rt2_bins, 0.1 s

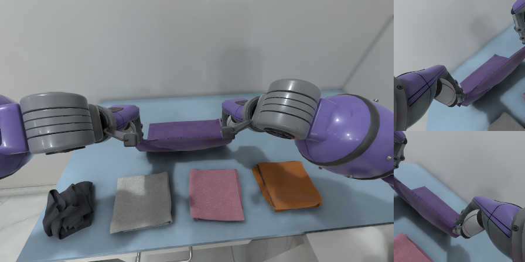R 480 -121 952, 15 2 -99, 98 13 15, 0, tips 17 38 125, 22 52 126, 5 50 127, -12 47 122. L 481 117 953, 16 -2 -99, -98 15 -16, 0, tips 14 -41 124, 21 -45 124, 5 -51 127, -12 -47 122. Base. Head -6 46. Camera 178 -8 1277, 69 -7 -72, -10 -100 0

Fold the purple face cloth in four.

0 126 128 125 129 131 128 255 128 128 128 128 128 128 128 128 128 128 128 128 126 128 125 128 129 128 255 128 128 128 128 128 128 128 128 128 128 128 128 128 128 128 128 128
